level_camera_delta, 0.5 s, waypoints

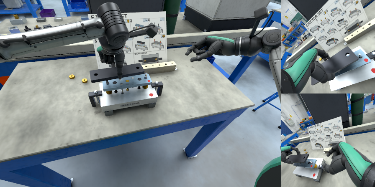R 202 254 439, -82 54 -15, -18 0 98, 16, tips 15 25 124, 15 68 125, 6 44 74, -10 40 66, -22 39 60. L -76 300 394, -1 100 -1, 34 -1 -94, 52, tips 15 -14 124, 23 -81 126, 7 -81 125, -11 -42 56, -22 -42 51. Base. Head -15 39. Camera 477, 3 73 68, 100 -4 0

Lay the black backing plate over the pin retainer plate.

R500499499500500500499t500500500i499500500m500500500r500500500l500500500 L528505510501510500485t503462490i498520497m499519495r500500500l501501500 B500500500 E500499
